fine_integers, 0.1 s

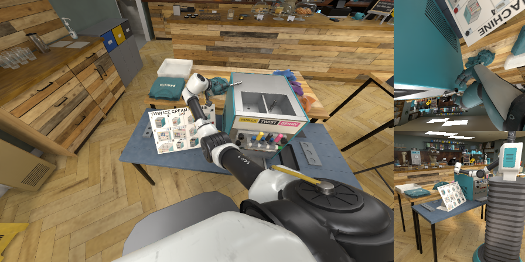R 618 -407 1118, 5 -100 3, 50 0 -86, 26, tips 15 26 124, 24 67 125, 6 67 125, -10 40 65, -21 39 60. Base. Head -20 52. Camera 64 -29 1544, 58 -21 -79, -34 -94 0
61837,-40697,111778,4546,18850,-19210,2620,1511,2623,12414,2370,6737,12510,618,6748,12529,-956,3997,6545,-2128,3874,5962,0,0,0,-3493,9021

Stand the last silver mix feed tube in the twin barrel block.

61855,-41532,111797,4540,18844,-19212,2633,1527,2645,12423,2372,6769,12517,616,6773,12535,-960,4009,6542,-2108,3875,5966,-6,-4,1,-3499,9020
